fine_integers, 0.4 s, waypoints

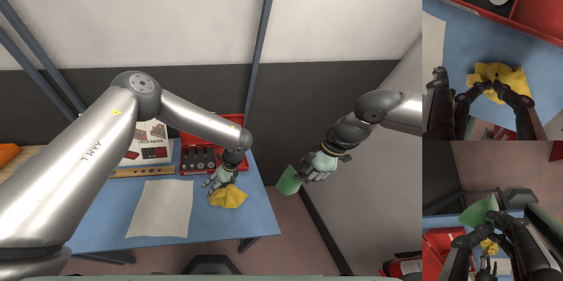R 420 -357 190, -2 10 -99, -100 -9 1, 0, tips 0 -8 146, 23 -1 145, 0 9 149, -23 -4 144. L 445 -57 65, -4 11 -99, 34 -93 -12, 0, tips 0 8 145, 23 -87 141, 0 -8 148, -23 -78 145. Base. Head 0 45. Camera 136 -4 670, 70 0 -71, 0 -100 0
42035,-35688,18976,-22693,20797,1279,0,0,-823,14579,2303,-130,14473,0,875,14911,-2303,-355,14440,44508,-5685,6534,-29796,-5174,243,0,0,776,14528,2303,-8686,14144,0,-778,14762,-2303,-7759,14479,0,0,0,2,7854

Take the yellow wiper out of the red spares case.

42107,-35566,18896,-22628,20753,1410,0,0,293,14031,2303,-100,14508,0,-260,14474,-2303,-355,14392,44708,-5885,6334,-29559,-5135,224,96,0,-354,13985,2303,-8875,14013,0,935,13954,-2303,-7832,14469,-7,-33,-4,2,7852
